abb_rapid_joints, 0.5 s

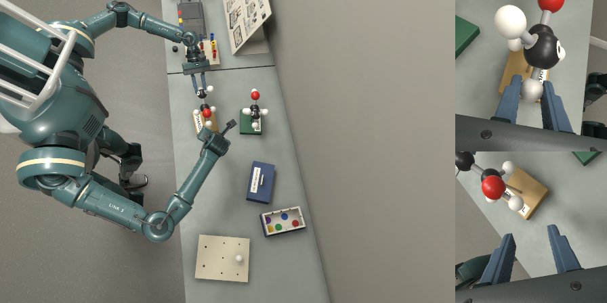R joints 72 33 -77 88 -83 66 -5, 504 -37 201, 0 56 -83, 81 -48 -33, 40. L joints 43 56 -53 88 -67 61 -71, 485 203 144, 10 -76 -64, -99 -14 1, 24. Torso joints 467. Base. Camera 430 -539 1292, 11 36 -93, 99 -13 6
T_ROB_R: MoveAbsJ [72.4,33.2,-76.9,88.4,-83.0,65.8,-5.4], vmax, fine, tool0;
T_ROB_R: g_MoveTo 40.4;
T_ROB_L: MoveAbsJ [42.9,55.5,-53.5,88.4,-67.1,61.3,-70.9], vmax, fine, tool0;
T_ROB_L: g_MoveTo 24.2;
Set_torso [466.9];
Set_base [0.0,0.0,0.0];

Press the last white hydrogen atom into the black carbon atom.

T_ROB_R: MoveAbsJ [58.7,58.1,-70.4,99.0,-79.7,50.9,-26.4], vmax, fine, tool0;
T_ROB_L: MoveAbsJ [42.8,55.6,-53.5,88.5,-67.4,61.2,-71.4], vmax, fine, tool0;
T_ROB_L: g_MoveTo 0.3;
